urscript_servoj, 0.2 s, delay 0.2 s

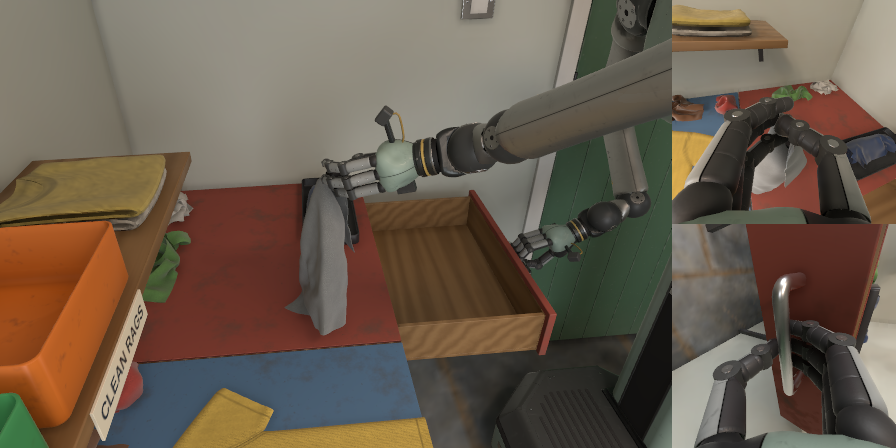R joints -21 37 -74 94 69 -10 33, 255 -207 711, 85 -1 -52, 52 0 85, 3, tips 0 -11 143, 23 9 144, 0 10 145, -23 11 145. L joints 106 28 -133 100 3 -43 -150, 751 47 1125, 89 -33 -30, -35 -94 0, 0, tips 0 3 142, 23 1 143, 0 -14 148, -23 1 143. Torso joints 815. Base. Camera 797 797 1511, -5 -84 -54, -100 8 -3
servoj([-0.3676, 0.6494, -1.2918, 1.6452, 1.2003, -0.1742, 0.5830]) # right
rq_move(249) # right
set_thumb([0.000, -0.011, 0.143]) # right
set_index([0.023, 0.009, 0.144]) # right
set_middle([0.000, 0.010, 0.145]) # right
set_ring([-0.023, 0.011, 0.145]) # right
servoj([1.8580, 0.4811, -2.3160, 1.7519, 0.0608, -0.7436, -2.6180]) # left
rq_move(255) # left
set_thumb([0.000, 0.003, 0.142]) # left
set_index([0.023, 0.001, 0.143]) # left
set_middle([0.000, -0.014, 0.148]) # left
set_ring([-0.023, 0.001, 0.143]) # left
set_torso([0.815])
set_base([0.000, 0.000, 0.0000])

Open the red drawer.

servoj([-0.3690, 0.6500, -1.2926, 1.6466, 1.2010, -0.1745, 0.5819]) # right
rq_move(219) # right
set_thumb([0.000, -0.019, 0.145]) # right
set_index([0.023, 0.018, 0.146]) # right
set_middle([0.000, 0.017, 0.146]) # right
set_ring([-0.023, 0.018, 0.147]) # right
set_thumb([0.000, -0.006, 0.137]) # left
set_middle([0.000, 0.001, 0.143]) # left
